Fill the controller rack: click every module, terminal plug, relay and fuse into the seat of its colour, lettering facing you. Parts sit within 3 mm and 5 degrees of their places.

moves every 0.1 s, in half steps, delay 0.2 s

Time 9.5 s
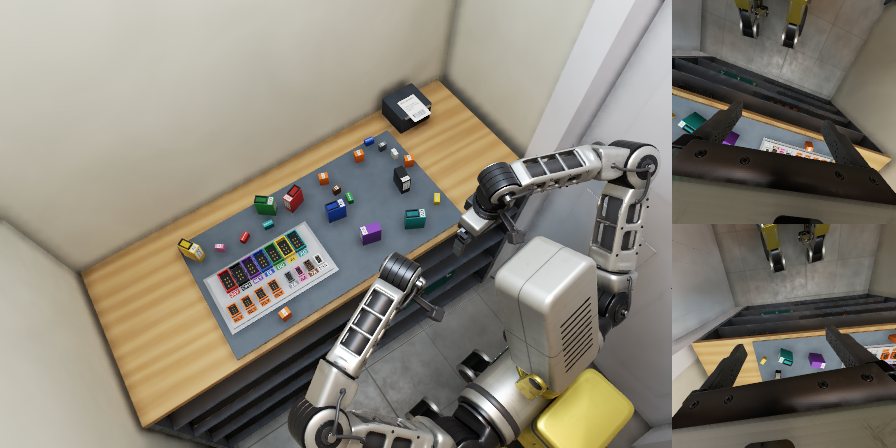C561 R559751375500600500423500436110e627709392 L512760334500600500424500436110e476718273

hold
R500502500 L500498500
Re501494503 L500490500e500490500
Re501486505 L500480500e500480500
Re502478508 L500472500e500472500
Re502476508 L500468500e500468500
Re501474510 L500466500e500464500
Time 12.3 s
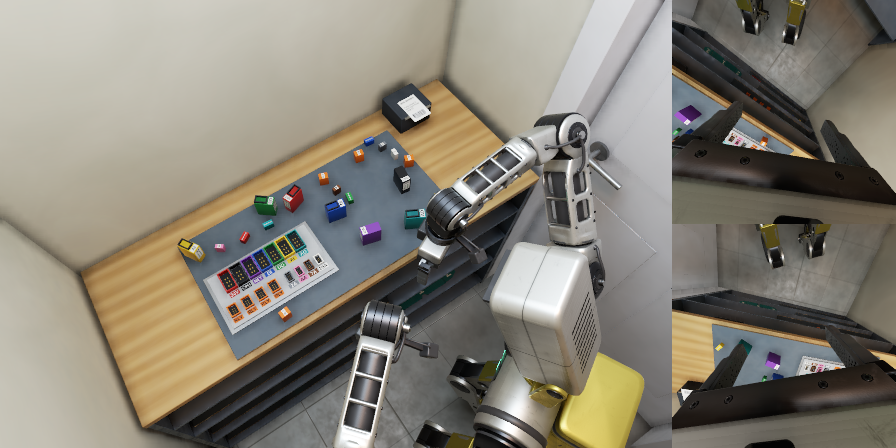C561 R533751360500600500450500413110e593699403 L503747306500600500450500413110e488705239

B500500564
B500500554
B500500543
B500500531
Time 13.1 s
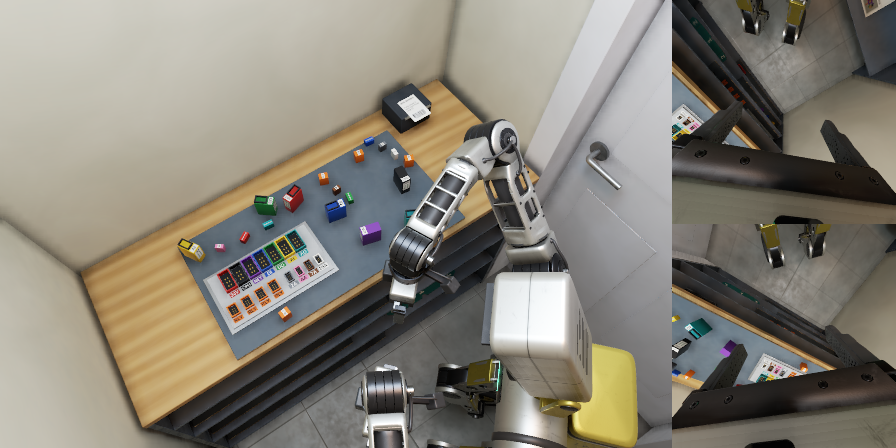C561 R516751341500600500477500403110e560699400 L503747282500600500477500403110e510705211

B538500500
B549500501
B557500501
L497500501 B561500501
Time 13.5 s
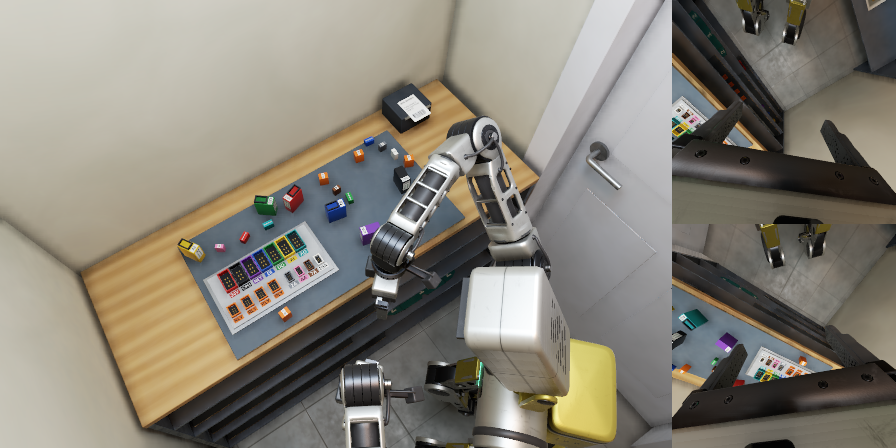C561 R505751345500600500477500403110e551699402 L492747285500600500477500403110e501705214

B561500501
B557500501
B550500501
B540500501
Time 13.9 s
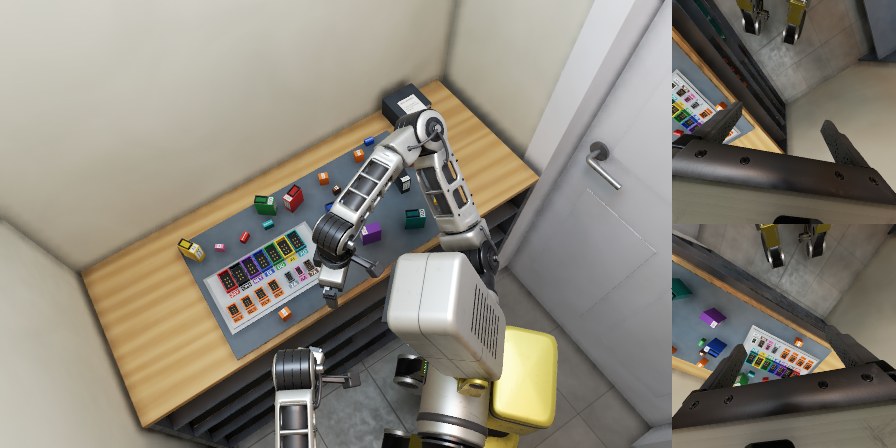C561 R480751351500600500477500403110e526699408 L466747291500600500477500403110e477705219

B526500500
B512500500
hold
hold
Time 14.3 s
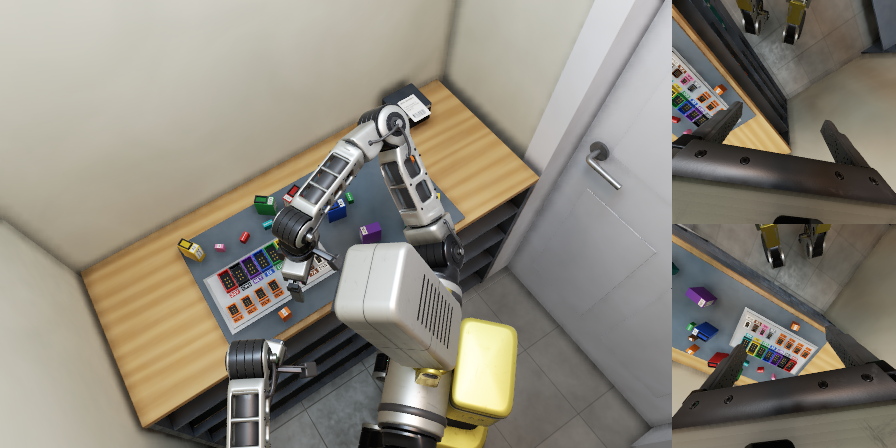C561 R464751354501600500477500403110e508699412 L451747294501600500477500403110e459705223

hold
hold
hold
hold
R503518518500506500500
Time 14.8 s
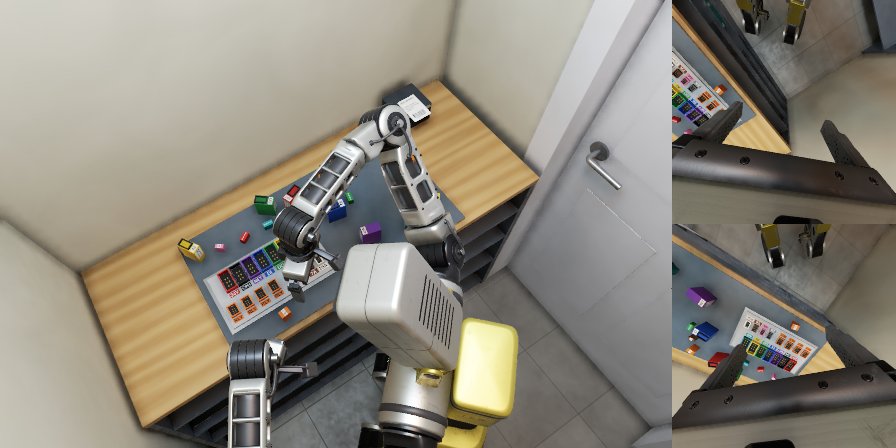C561 R465751354500600500477500403110e508699412 L451747294500600500477500403110e459705223

R506536541500514500460
R512550574500526500500
R516554602500538500500e560552563
R521552622500544500500e577562566
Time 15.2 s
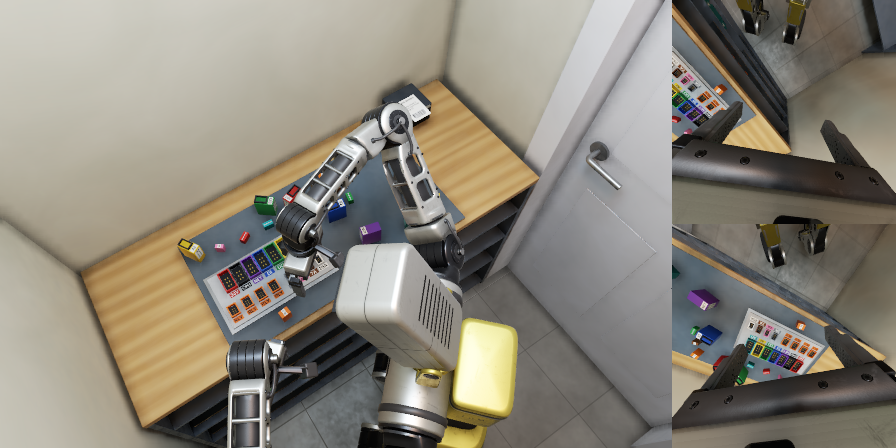C561 R466756360500600500470500405092e509702415 L451747294500600500477500403110e459705223

R522546629500546500500e581572559
R521544631500546500500e579578551
R520544632503548499500e573584541
R520544632503548499500e567592532
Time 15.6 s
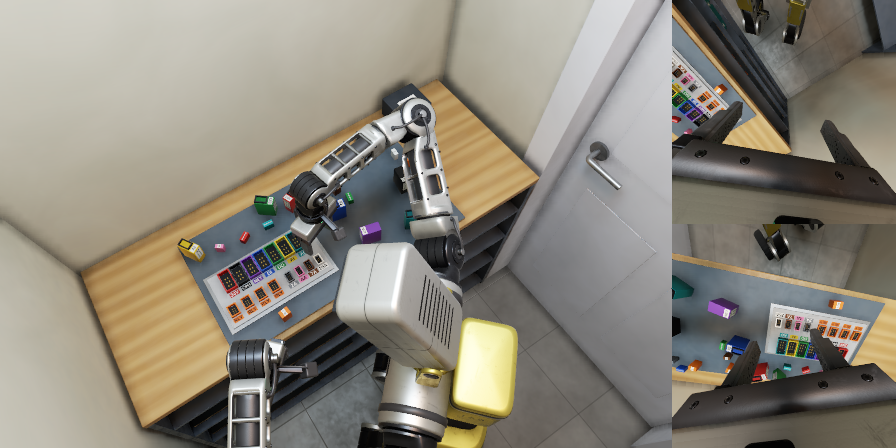C561 R469767386500600499441499419070e524715429 L451747294500600500477500403110e459705223

R521548631503546499500
R519558625503544499500
R519568613500540500500
R515574588500532500500
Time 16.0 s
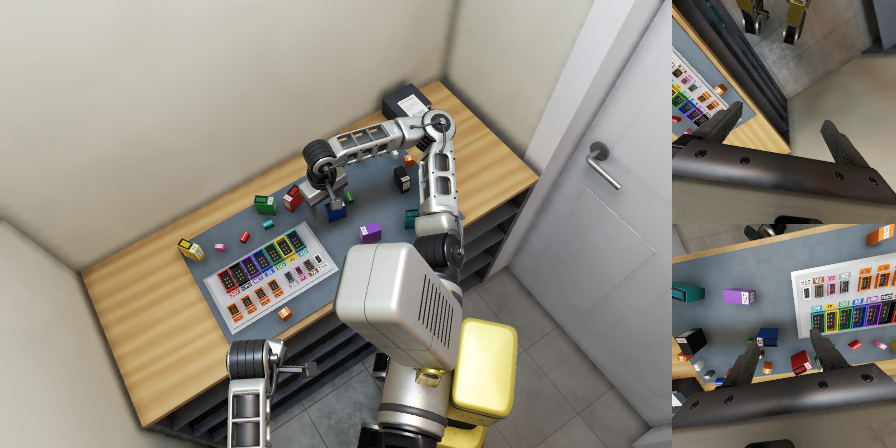C561 R473777413500600499417500444070e539734437 L451747294500600500477500403110e459705223

R510576562503522499500
R503570534503512499500
R499562513
R499546502
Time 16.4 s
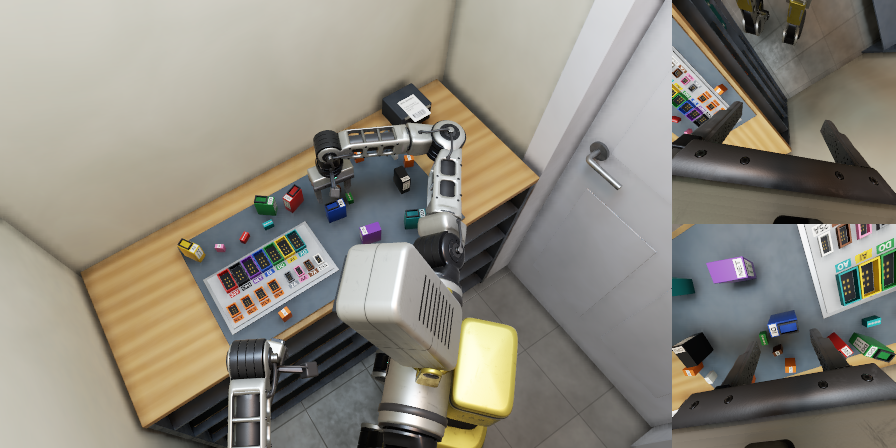C561 R476793430500600499407500462070e547746437 L451747294500600500477500403110e459705223

R500528500
R500512500
hold
hold
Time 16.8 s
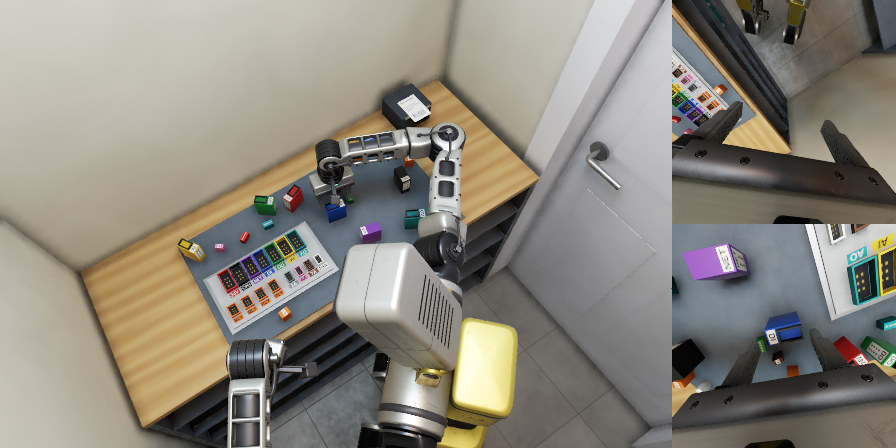C561 R476801431500600500407500463070e547747437 L451747294500600500477500403110e459705223

hold
R500516500
R498532499502498501500
R500542500
R500540500500498500500
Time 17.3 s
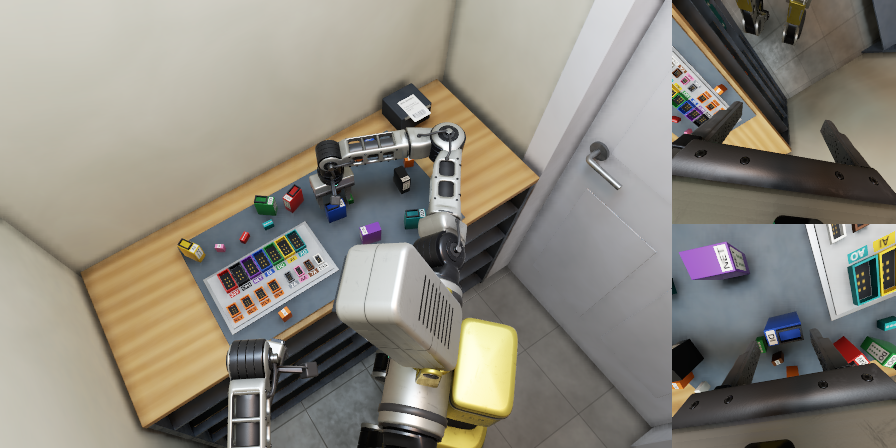C561 R476803431500600500407500463070e548747437 L451747294500600500477500403110e459705223

R500532500
R500520500500500500476
R500510500
hold
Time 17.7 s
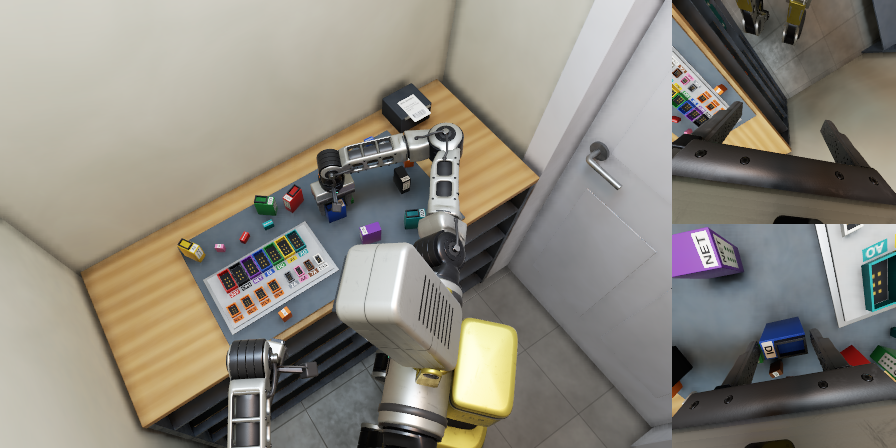C561 R476811431500600500408500462070e547748437 L451747294500600500477500403110e459705223

hold
R498492499500500500490
R493478496500504500500
R475464483500520500500
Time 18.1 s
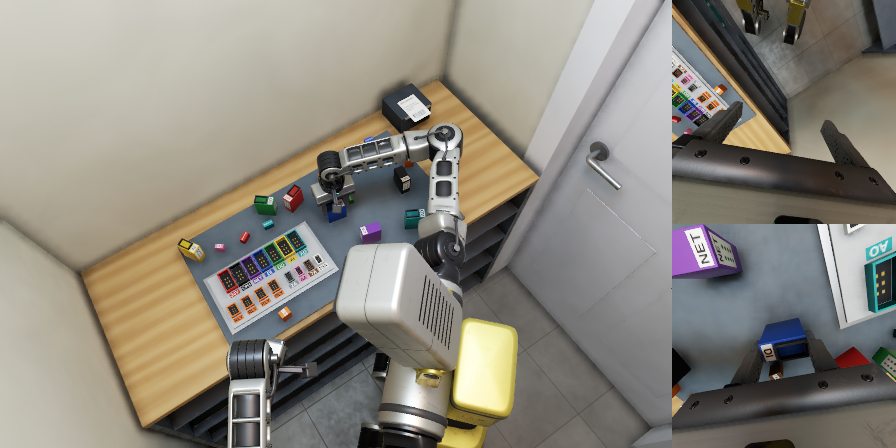C561 R476812431500600500408500462055e547748437 L451747294500600500477500403110e459705223

R452458467500536500500e450472506
R426456449500554500500e419462503
R408460436499568502500e398452496
R397468430499576502500
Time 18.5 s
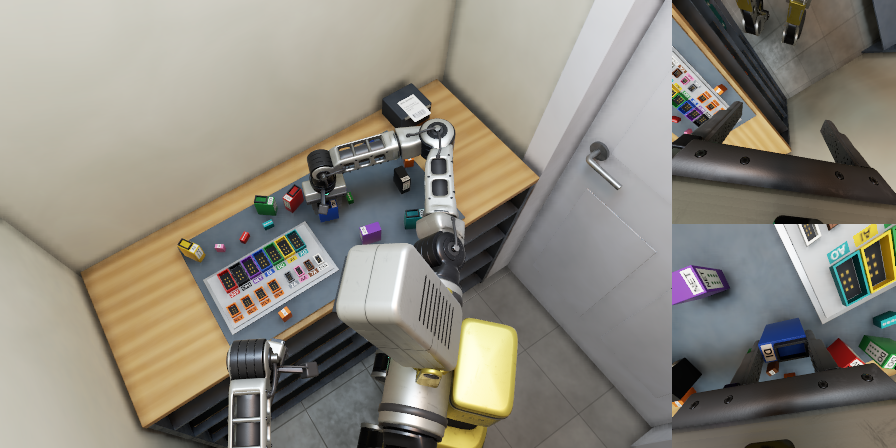C561 R466803424500600501401500486055e537742438 L451747294500600500477500403110e459705223

R397478430499578502500
R397488430499580502500
R399494431499578502500
R402500433500574500500
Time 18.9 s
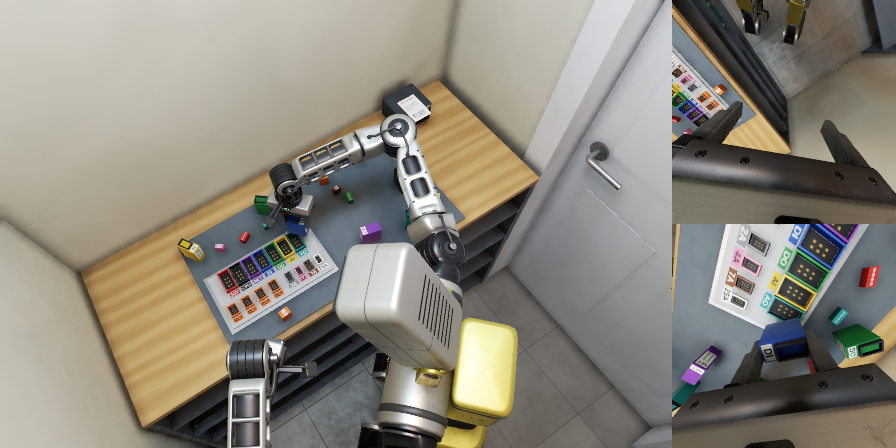C561 R447798411500600500406500535055e518734434 L451747294500600500477500403110e459705223

R413506439502568501500e407488445
R432510453501552503500e434490454
R455512471501536503500
R476514486499520502500
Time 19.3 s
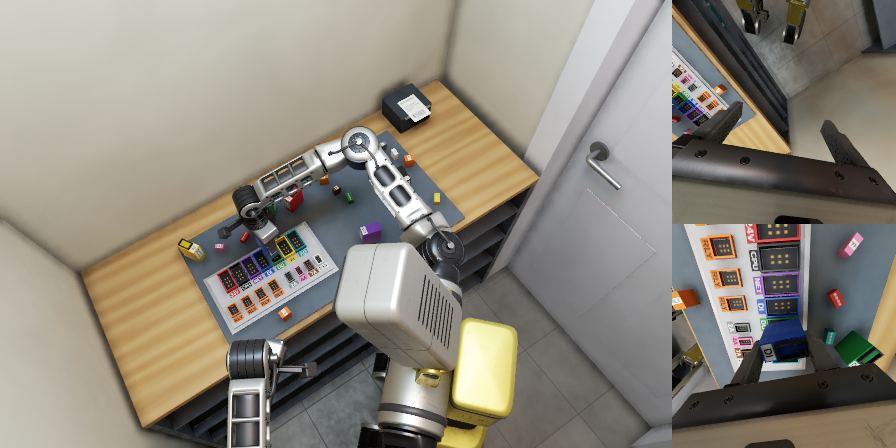C561 R428799396500600500436500577055e495731423 L451747294500600500477500403110e459705223

R490514497
R499512502
R501510503
R502506501
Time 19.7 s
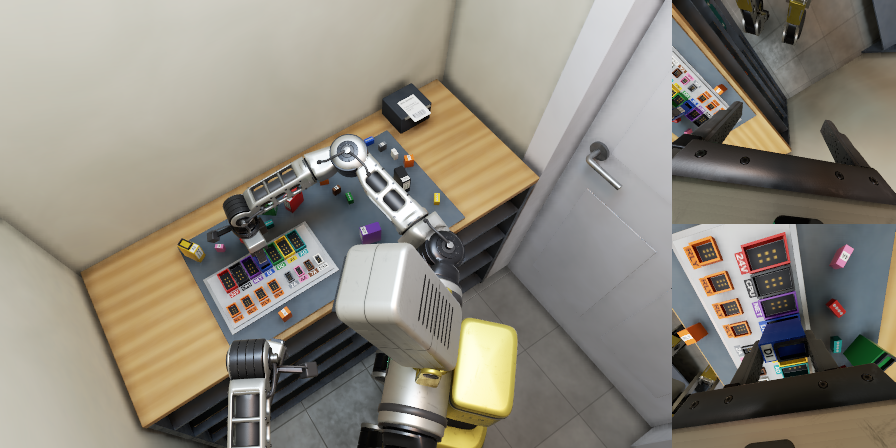C561 R423802393500600500446500584055e489731418 L451747294500600500477500403110e459705223

R500502500
hold
hold
R500504500
R501508498501500498500
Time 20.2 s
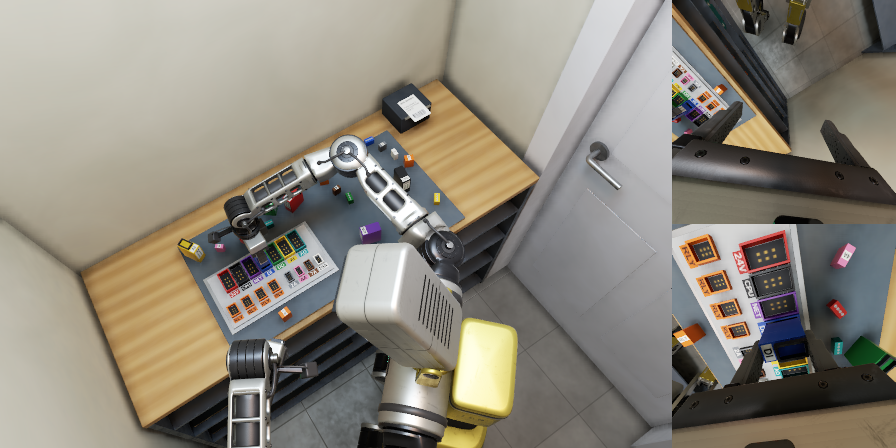C561 R423803393500600500446500584055e489732419 L451747294500600500477500403110e459705223

R503514499
R500520500
R500526500
R500530500
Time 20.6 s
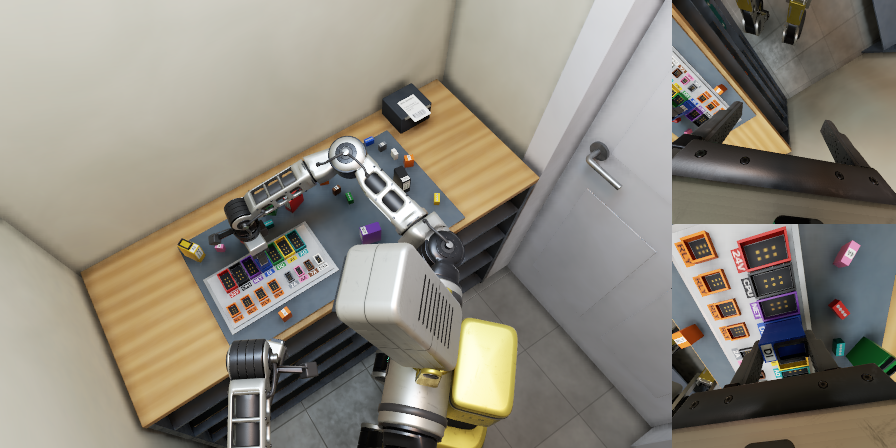C561 R423806393500600500446500584055e489732418 L451747294500600500477500403110e459705223

R500538500
R500540500
R500540500
hold
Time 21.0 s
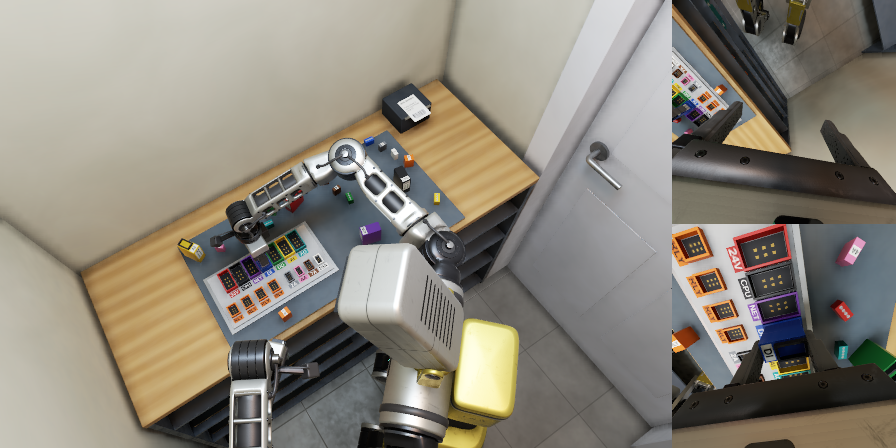C561 R423809393500600501446499584055e488734418 L452747294500600500477500403110e459705223

R500516500
R500500500
R500498500
R500496500
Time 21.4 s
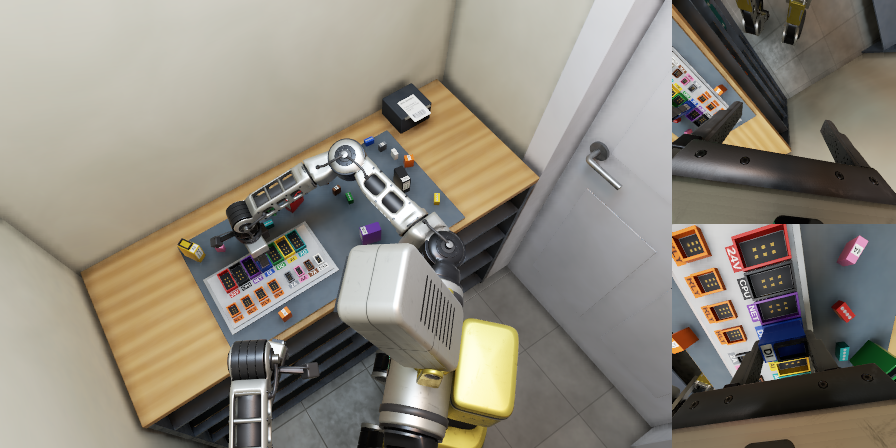C561 R423809393500600500446500584055e488734418 L451747294500600500477500403110e459705223

hold
hold
R500498500500500500510
hold
R500498500
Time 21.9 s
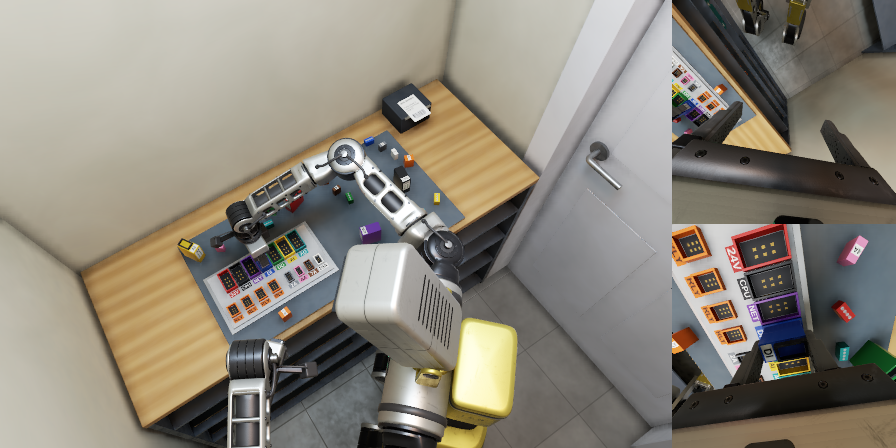C561 R423809393500600500446500584055e488734418 L451747294500600500477500403110e459705223

hold
hold
hold
R500482500
R500462500
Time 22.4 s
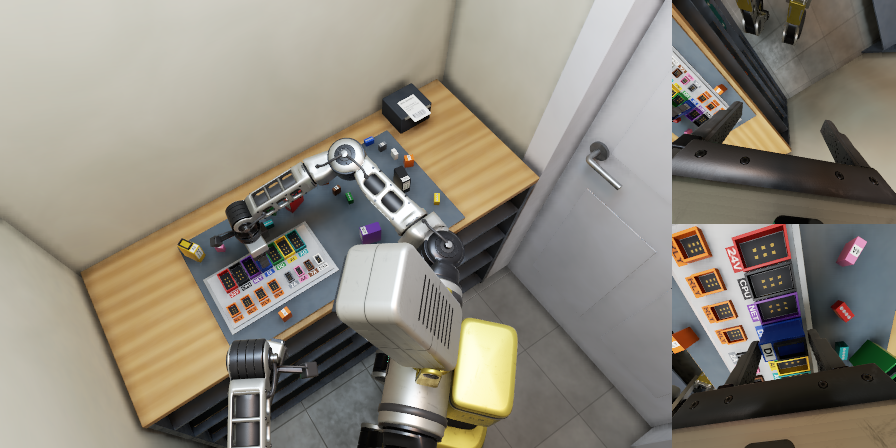C561 R423808393500600500446500584065e488734418 L451747294500600500477500403110e459705223

R500450500
R504454505500504500505
R513462529500520500500
R525474556500538500500e538482522
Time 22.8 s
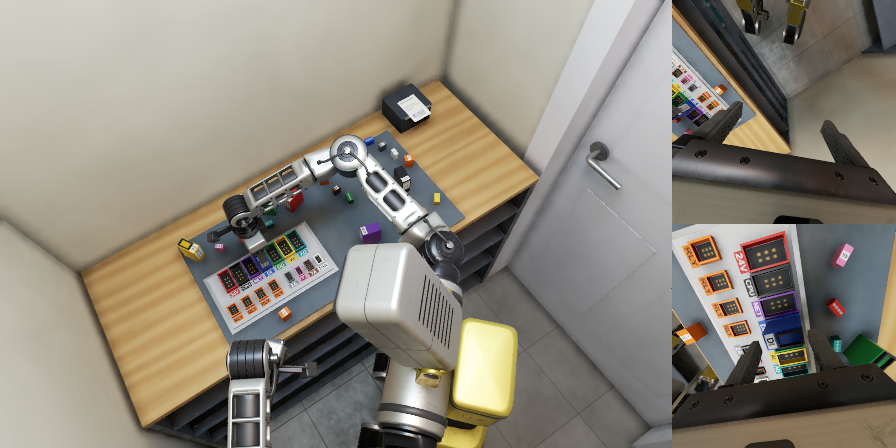C561 R423800393500600500446500584065e489732419 L451747294500600500477500403110e459705223

R538484585500558500500
R546492604500572500500
R550500616500580500500
R551504618500580500500
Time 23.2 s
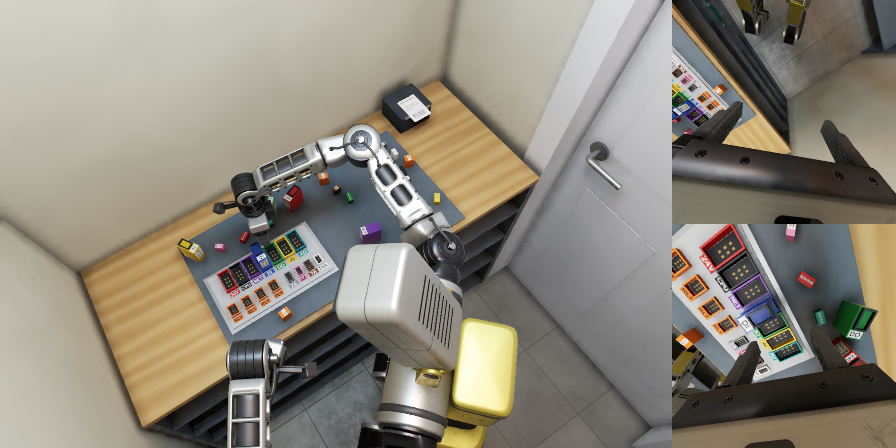C561 R429795407500600500477500597070e497728423 L451747294500600500477500403110e459705223

R550508613500576500500
R547512602500570500500
R535514579500554500500
R524514554501536498500
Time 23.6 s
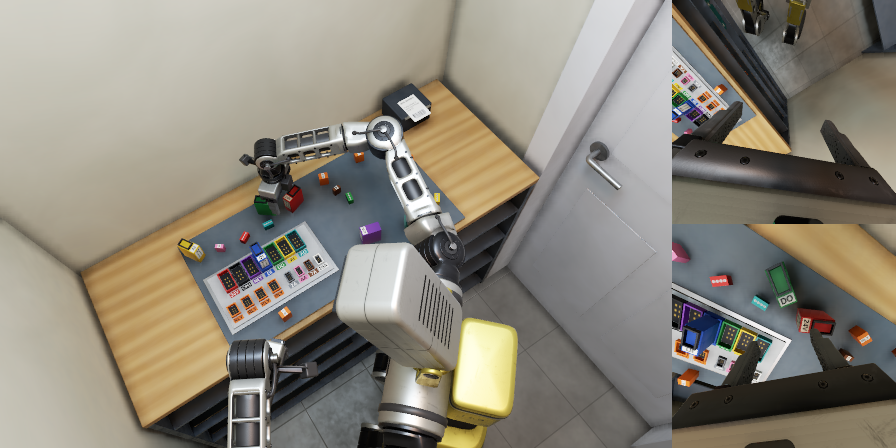C561 R439796432500600500534500594070e510731431 L451747294500600500477500403110e459705223

R512514528501518498500
R503514511502508501500
R499514502
R501512498
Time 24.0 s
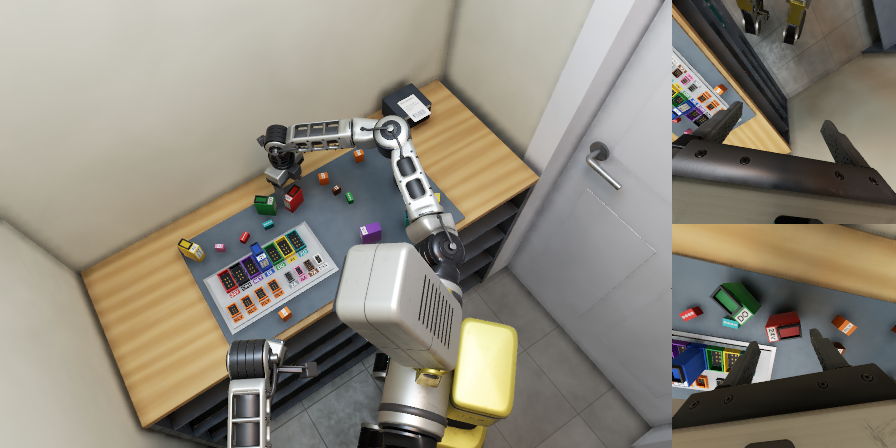C561 R444799442500600500555500584070e515734433 L451747294500600500477500403110e459705223

R499508497
hold
hold
hold
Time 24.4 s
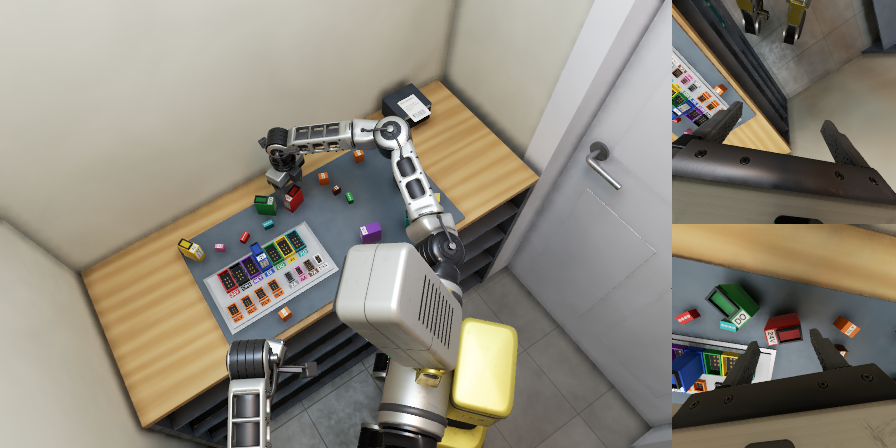C561 R444801442500600500556500583070e515735433 L451747294500600500477500403110e459705223

R500514500500502500500
R501532498498504499500
R501544498499506497500
R500542500500504500500
R500532500
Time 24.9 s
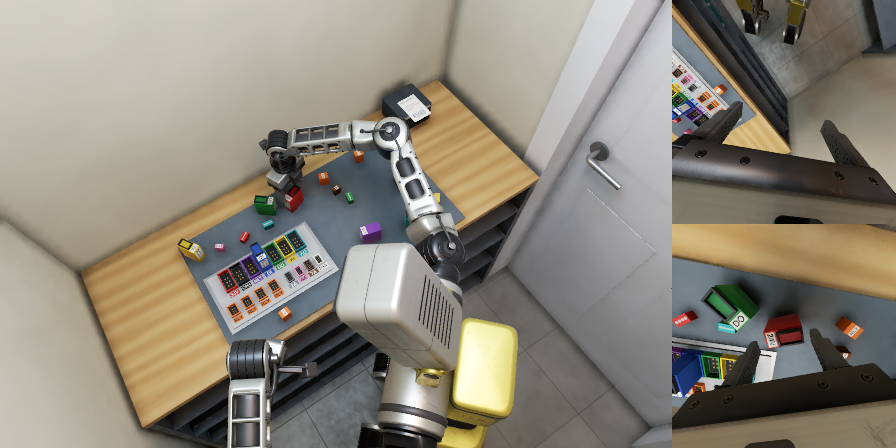C561 R444805442500600500557500582070e514736433 L451747294500600500477500403110e459705223

R500520500500500500476
R500508500
R500504500
hold
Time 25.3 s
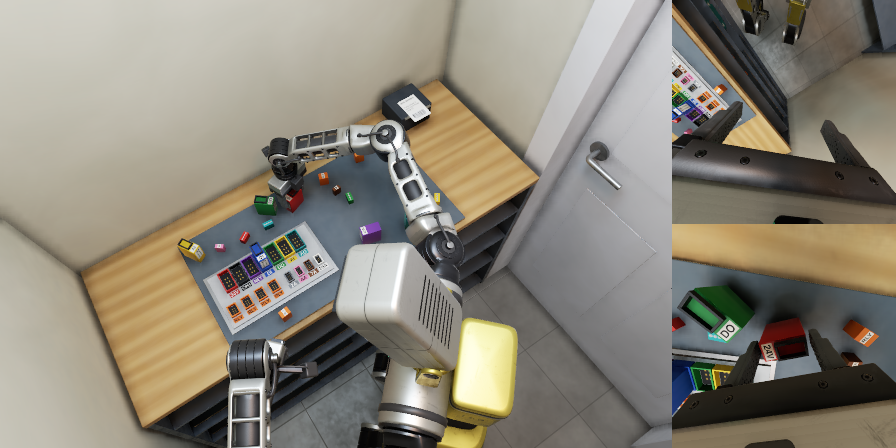C561 R444812442500600500558500581055e513738433 L451747294500600500477500403110e459705223

hold
R500476500
R499444497
R490408485500492500500
R477392468500482500500
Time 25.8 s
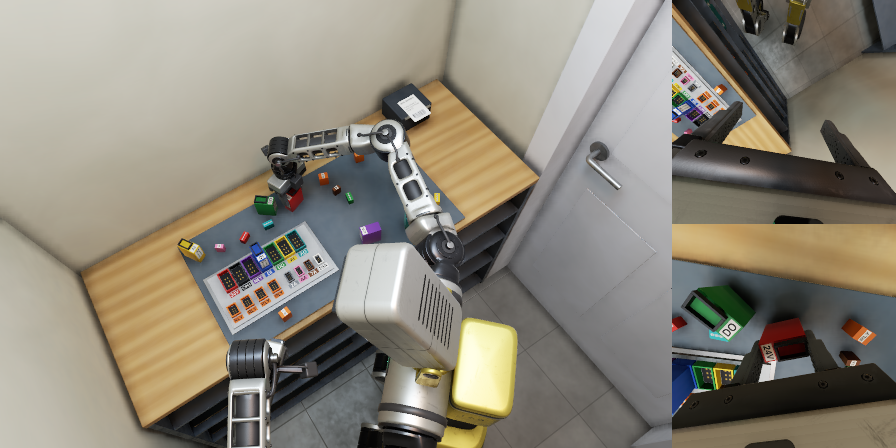C561 R444808442500600500558500581055e513738433 L451747294500600500477500403110e459705223

R456400441500468500500
R438420417500456500500
R429446400500446500500
R426468394500442500500
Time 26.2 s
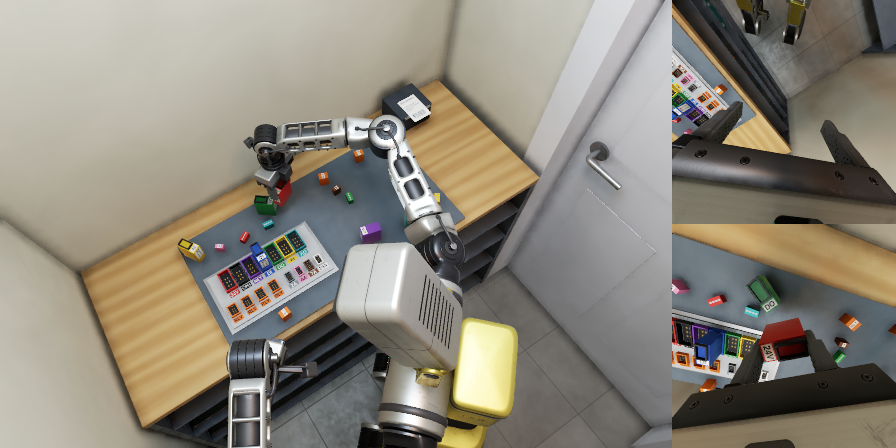C561 R437788432500600500543500590055e511731431 L451747294500600500477500403110e459705223

R423490394500442500500
R421506393500442500500e417494440
R421518393500442500500e421502433
R423528394499442502500
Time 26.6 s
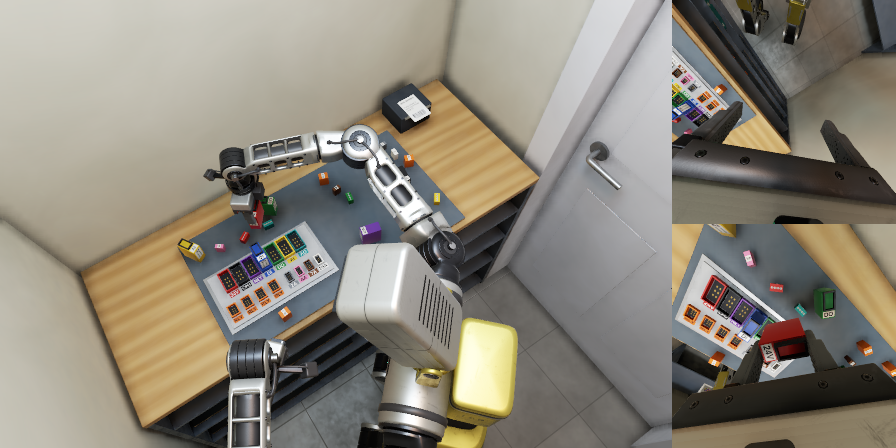C561 R421782410501600500502500600055e495727422 L451747294500600500477500403110e459705223

R429538400499446502500
R435542410500450500500
R448546430500462500500
R466548452499474502500
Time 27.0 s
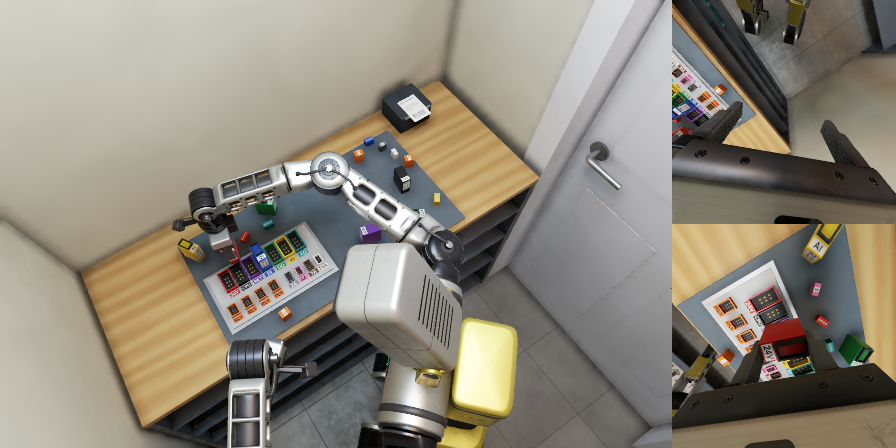C561 R406789387500600500461500592055e478730406 L451747294500600500477500403110e459705223

R483546478499486502500
R494542494
R500534500
R500524500
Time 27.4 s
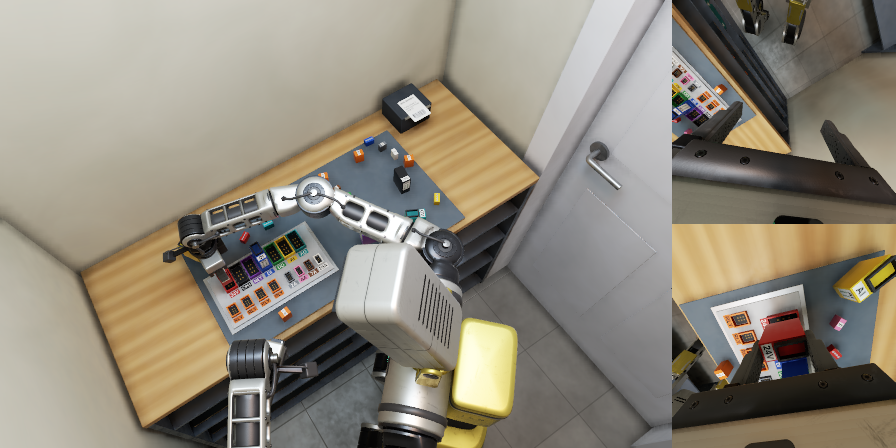C561 R400799378500600500446500584055e470737395 L451747294500600500477500403110e459705223

R502512501
hold
hold
hold
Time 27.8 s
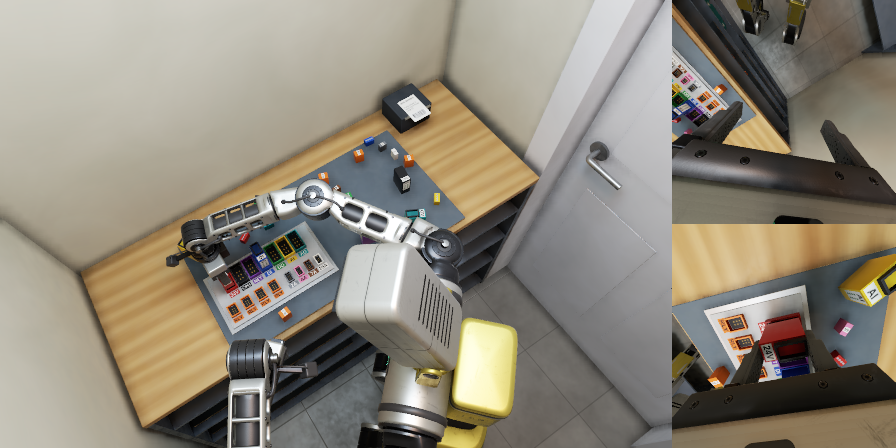C561 R400803378500600500446500584055e469740395 L451747294500600500477500403110e459705223

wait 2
R500502500
R500506500
R500514500
R500522500
R500526500
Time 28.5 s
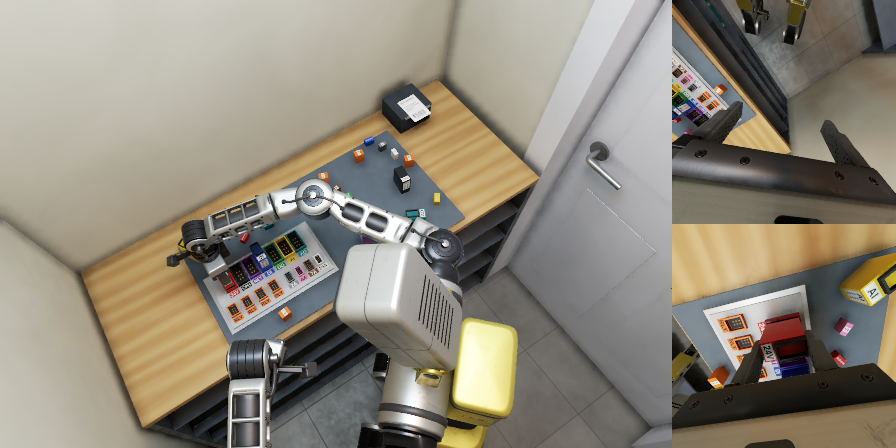C561 R400804378500600500446500584055e469740395 L451747294500600500477500403110e459705223

R500530500502498501500
R500538500
R500540500
R500542500498500499500
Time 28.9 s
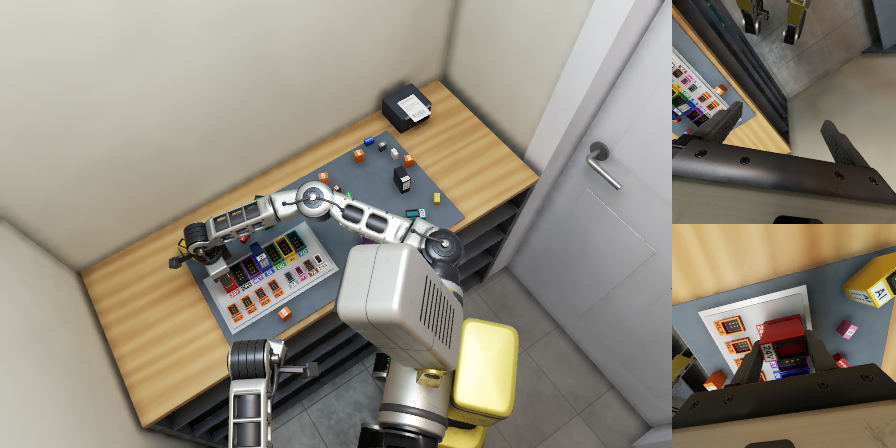C561 R400807378500600500446500584055e469742395 L452747294500600500477500403110e459705223

R500538500
R500516500
R500500500
R500498500
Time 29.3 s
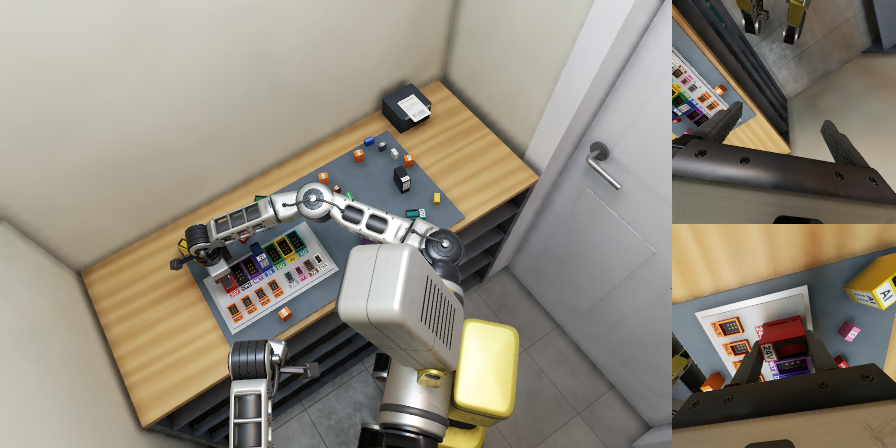C561 R400809378500600500446500584055e469743395 L452747294500600500477500403110e459705223

hold
hold
hold
hold
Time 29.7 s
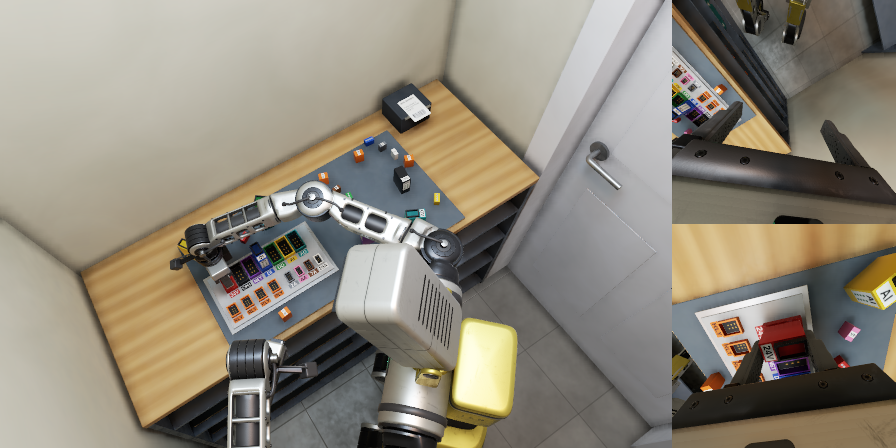C561 R400809378500600500446500584055e469742395 L451747294500600500477500403110e459705223

hold
R500498500500500500510
hold
hold
R500500500
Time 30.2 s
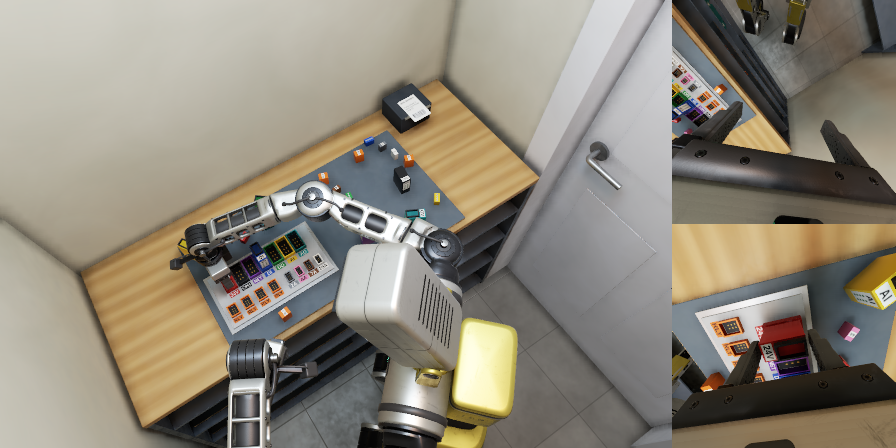C561 R400808378500600500446500584065e469742395 L451747294500600500477500403110e459705223

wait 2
R500484500
R500468500
R500456500
R504458505500498500505
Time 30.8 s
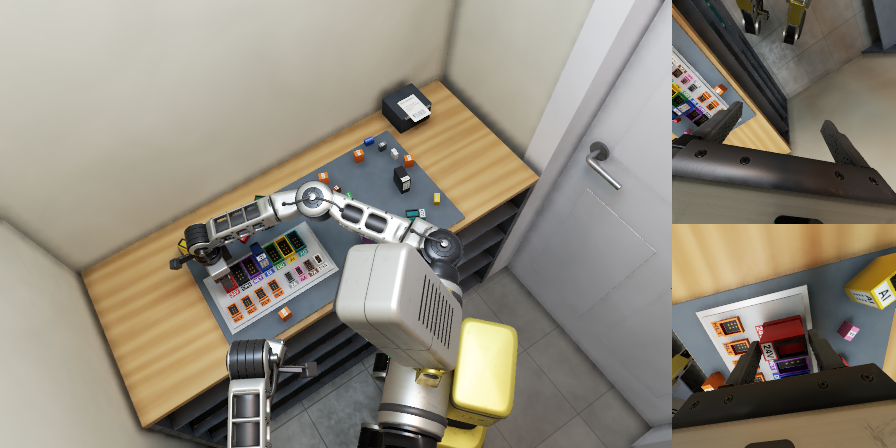C561 R400807378500600500446500584065e469742395 L451747294500600500477500403110e459705223

R513462526500488500500
R522472553500476500500
R533480582500466500500
R542488602501458498500e547488562
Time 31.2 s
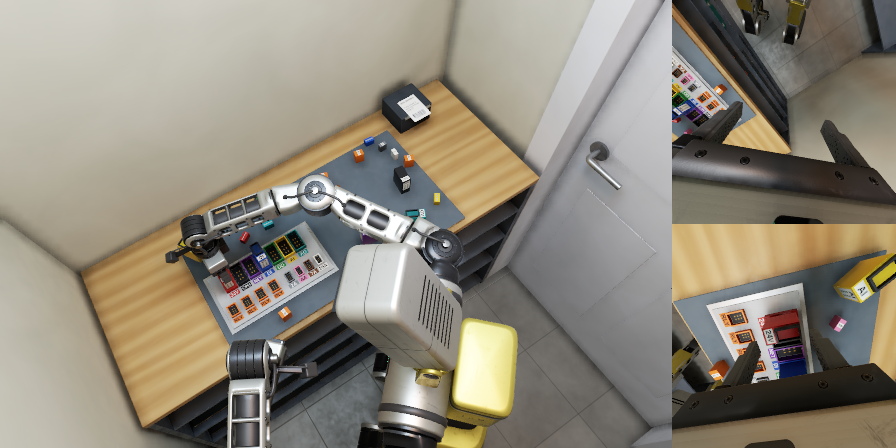C561 R401798380500600500443500582070e471737398 L451747294500600500477500403110e459705223

R547494609501452498500e551492563
R547500609500450500500e549500559
R548504612498450499500
R548506612500452500500
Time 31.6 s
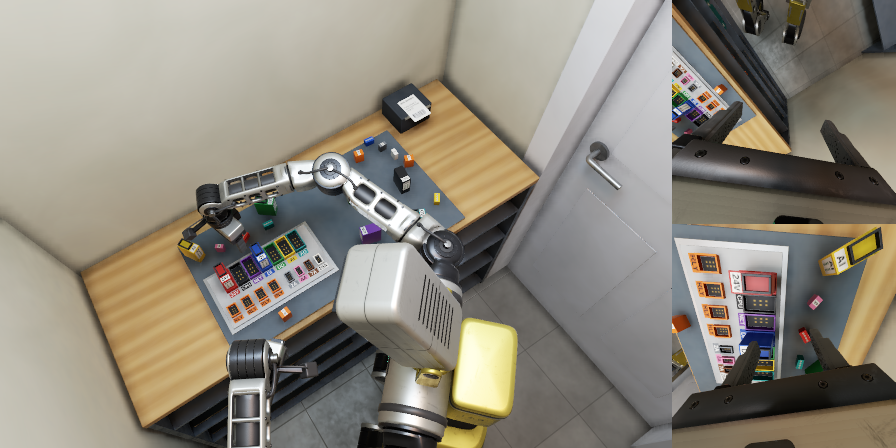C561 R409795401500600501421499562070e480735411 L451747294500600500477500403110e459705223

R545508605501454498500
R541510596501456498500
R531512574500466500500
R521514552500478500500
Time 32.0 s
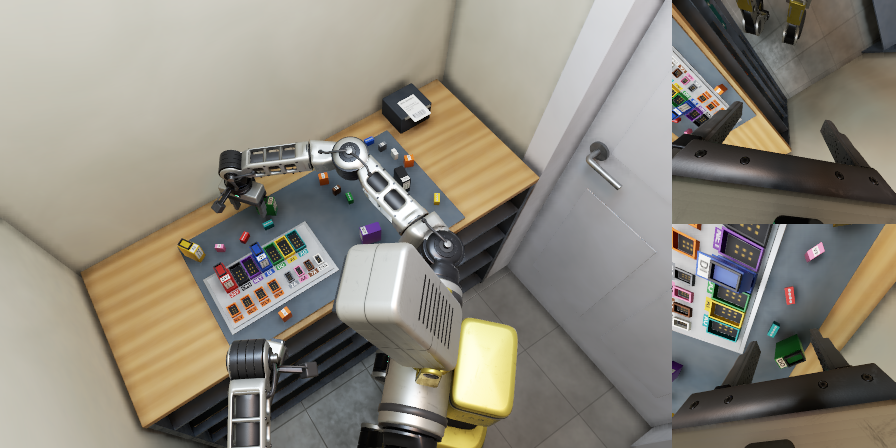C561 R418796424500600500405500530070e491737421 L451747294500600500477500403110e459705223

R510512527500488500500
R504512509
R500514500
R500514500
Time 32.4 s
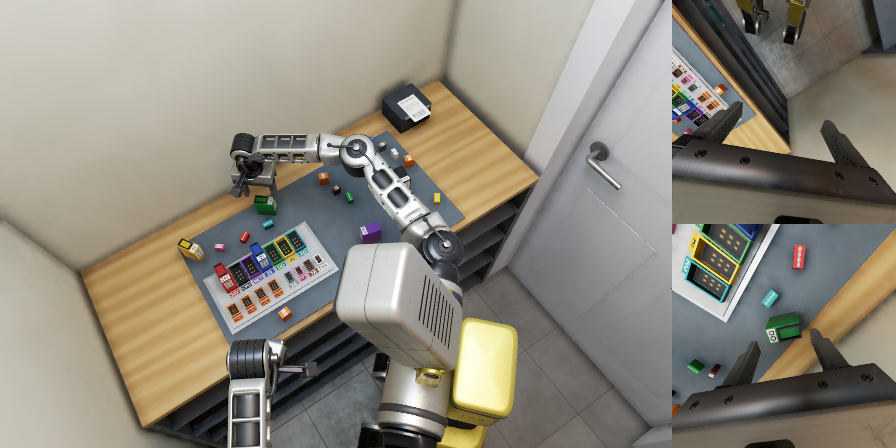C561 R423799436500600500401500512070e494739424 L451747294500600500477500403110e459705223

hold
hold
hold
hold
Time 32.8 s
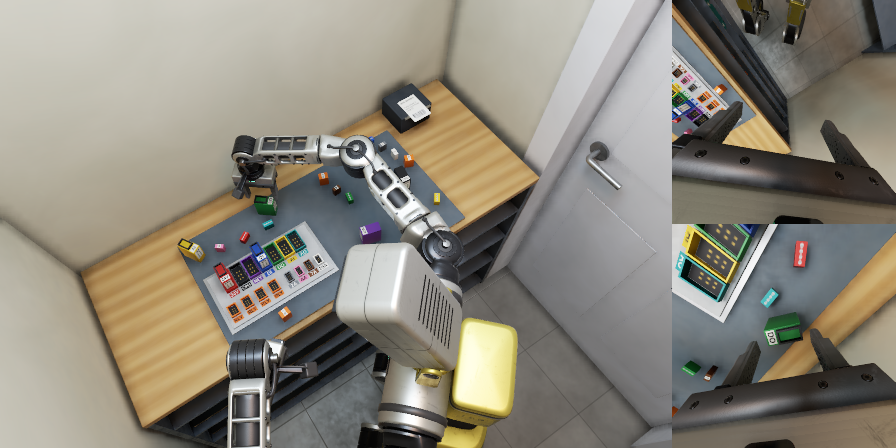C561 R423802436500600500401500512070e494740424 L451747294500600500477500403110e459705223

R500516500
R500532500
R500542500
R500542500
R500532500502498501500
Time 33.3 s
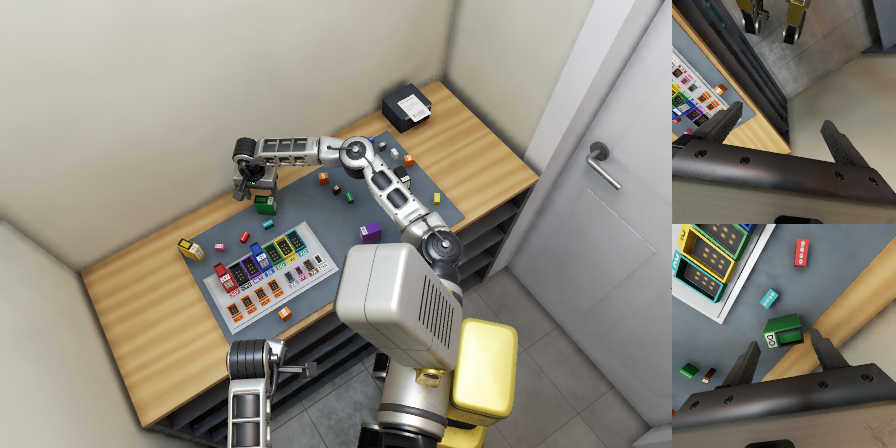C561 R423805436500600500401500512070e494742424 L451747294500600500477500403110e459705223

R500520500502498501476
R500510500500500500500
hold
hold
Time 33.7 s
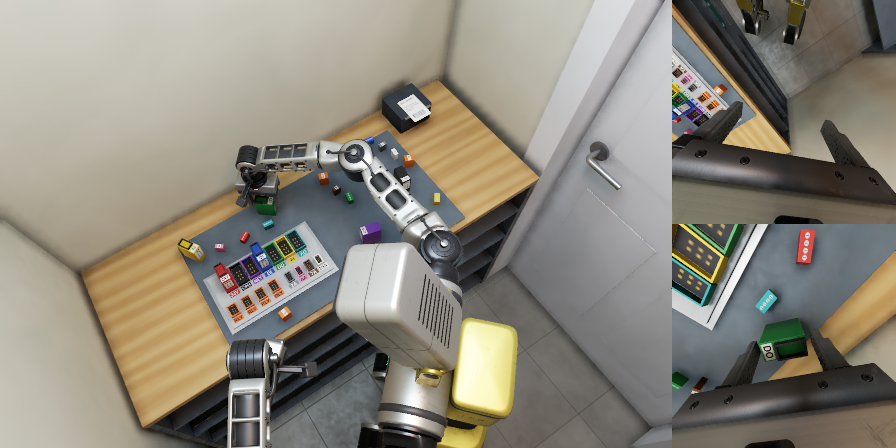C561 R423812436499600500401499511055e494745424 L451747294500600500477500403110e459705223

R502504501
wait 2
R501476494501504498500
R503450483501512498500
R508440456500530500500e515462506
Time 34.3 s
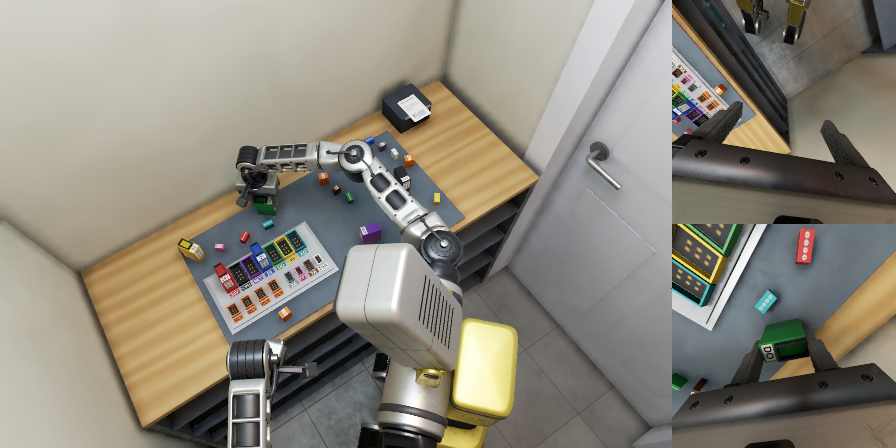C561 R423811436500600500401500512055e494744425 L451747294500600500477500403110e459705223

R515454428499548502500e524460510
R517470403500562500500e519470507
R520482391498572499500e512478503
R520492391498572499500
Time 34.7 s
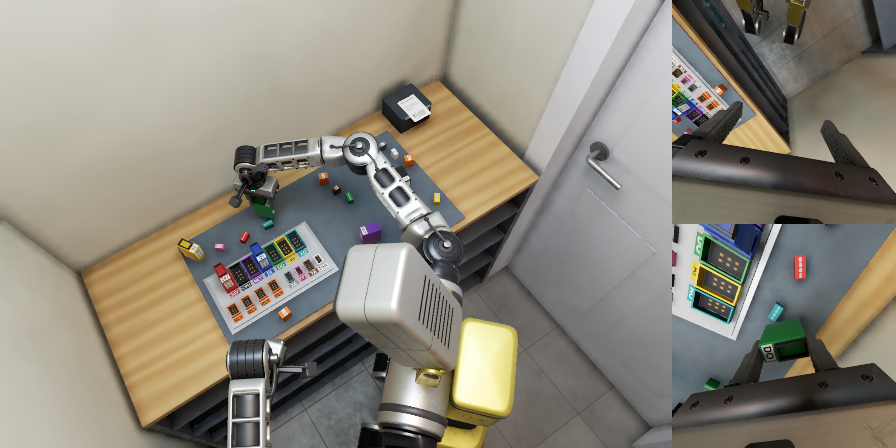C561 R425802428500600501405499532055e497738426 L451747294500600500477500403110e459705223

R518498402499566502500
R512504424499552502500
R509508450498536499500
R504512474498520499500
